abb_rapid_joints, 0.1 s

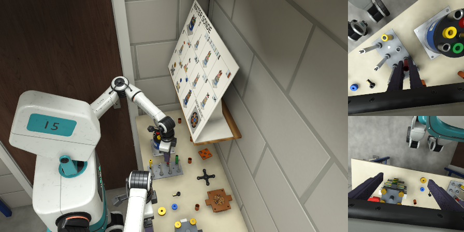R joints 139 52 -100 124 -49 97 -108, 295 -195 262, 0 0 -100, 0 100 0, 128. L joints 109 38 -112 101 -77 78 -149, 464 177 74, 0 0 -100, 46 89 0, 14. Torso joints 341. Base. Camera 280 -642 1254, 18 67 -72, 97 -25 1
T_ROB_R: MoveAbsJ [139.0,51.6,-100.4,123.8,-49.2,97.1,-108.0], vmax, fine, tool0;
T_ROB_R: g_MoveTo 128.0;
T_ROB_L: MoveAbsJ [108.9,38.0,-111.7,100.9,-77.2,78.1,-148.8], vmax, fine, tool0;
T_ROB_L: g_MoveTo 14.4;
Set_torso [341.3];
Set_base [0.0,0.0,0.0];

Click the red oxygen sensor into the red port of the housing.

T_ROB_R: MoveAbsJ [139.1,51.6,-100.4,123.8,-49.2,97.1,-108.0], vmax, fine, tool0;
T_ROB_L: MoveAbsJ [112.0,40.0,-110.0,101.9,-74.8,81.7,-148.2], vmax, fine, tool0;
T_ROB_L: g_MoveTo 0.3;
